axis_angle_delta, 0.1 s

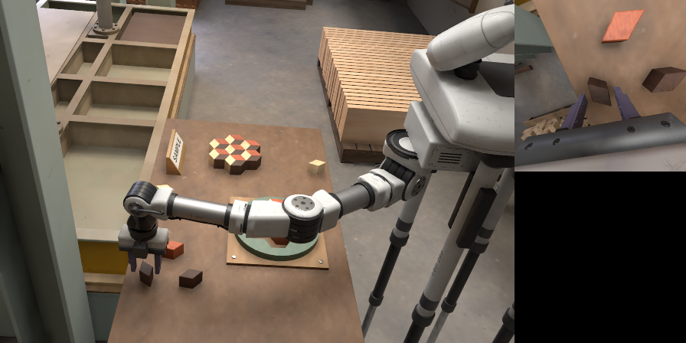R 889 198 45, 0 0 -100, -100 4 0, 50. Base. Camera 683 1073 1020, -4 -80 -59, -100 -1 9

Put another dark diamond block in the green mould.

position: 0.0 0.0 0.0; gripper: 1.0
base: 0.0 0.0 0.0
